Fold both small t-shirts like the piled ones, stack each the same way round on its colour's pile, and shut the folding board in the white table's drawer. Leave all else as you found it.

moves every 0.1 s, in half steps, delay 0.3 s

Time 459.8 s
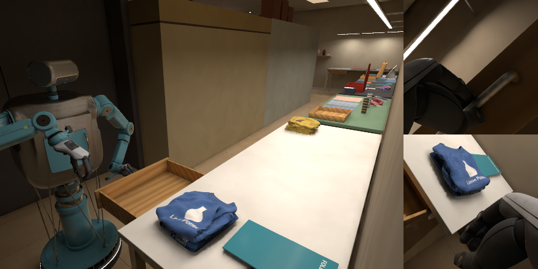C520 R386604437500600500594500467013t515533624i521561625m504561625e300571410 L393673549571542443467591526001t517458623i521441626m508445627e363622629

Li500495500m497491499
Lm498498500
hold
Li500501500
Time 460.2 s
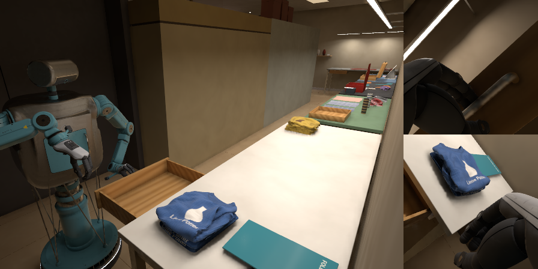C520 R386603437500600500594500467013t515533624i521561625m504561625e300571410 L392673549570542443467591526033t516476624i521427625m506428625e363622630

Lm499501500
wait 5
L500498497
hold
L500500500
hold
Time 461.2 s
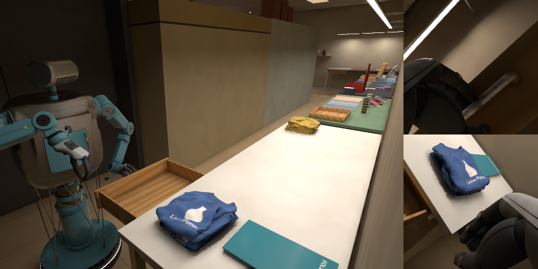C520 R386603437500600500594500467013t515533624i521561625m504561625e300571410 L393673549570542443467591526034t515478624i521428625m504428625e363622629

hold
L497498503
L490494507501500501500
L483490514
L481484520501502501500
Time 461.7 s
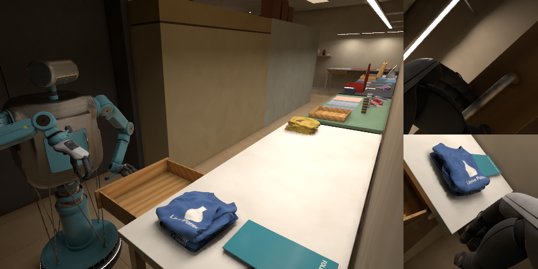C520 R386603437500600500594500467013t515533624i521561625m504561625e300571410 L392672549570542443467591526034t515478624i521428625m504428625e363622630

L486472529501504501500
L496458535501506501500
L518448536499510499500
L539444535497514497500
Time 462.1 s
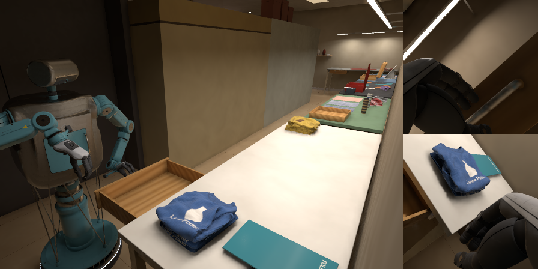C520 R386603437500600500594500467013t515533624i521561625m504561625e300571410 L389669553569543442467590528034t515478624i521428625m504428625e364617634

L553442529496514496500
L561442520496514496500
L569446497501512501500
L576454473510508507500
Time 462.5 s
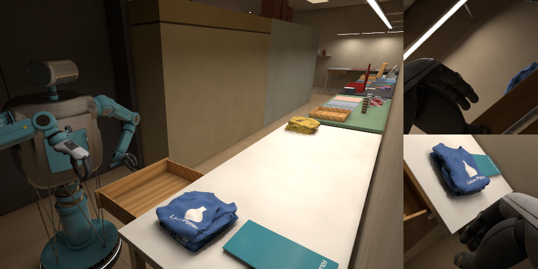C520 R386603437500600500594500467013t515533624i521561625m504561625e300571410 L396657560564542436470591530034t515478624i521428625m504428625e376603639

L580460458511506508500
L581460453510506510500
L583460452512504511500
L581460448514504511500
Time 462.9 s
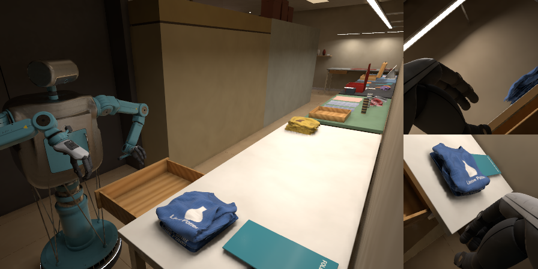C520 R386603437500600500594500467013t515533624i521561625m504561625e300571410 L411647556557547433469588536034t515478624i521428625m504428625e392589638

L570460442519504515500
L555458440524504518500
L544458437527504521500
L540458436529504522500
